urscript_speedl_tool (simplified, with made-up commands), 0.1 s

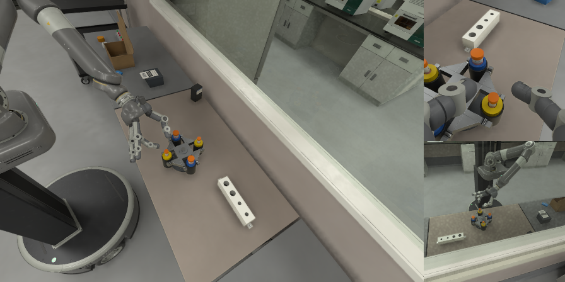R -133 595 448, 70 53 -49, -57 -1 -82, 41, tips 0 -33 175, 30 118 163, 0 31 178, -30 120 161. Camera 788, 9 79 60, 99 -11 0

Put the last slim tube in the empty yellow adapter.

speedl(in_tool([0.028, -0.003, -0.093, -0.03, 0.04, 0.09]), a=5)
rq_move(184)
set_thumb([0.000, 0.000, 0.000])
set_index([0.000, 0.026, -0.019])
set_middle([0.000, 0.000, 0.000])
set_ring([0.000, 0.000, 0.000])
